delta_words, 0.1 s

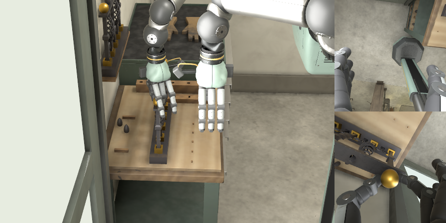R -40 921 1571, 0 100 0, 45 0 -89, 22, tips 0 -21 144, 23 77 145, 0 18 146, -23 85 143. L 105 757 1237, 0 100 0, 3 0 100, 126, tips 0 76 145, 23 -74 147, 0 -74 147, -23 -74 147. Base. Camera 2025, 0 52 85, 100 1 0

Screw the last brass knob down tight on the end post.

R up 3 cw 12 close 15t500529485i500500500m500457473r500500500 L right 1 tipaway 0 B500500500
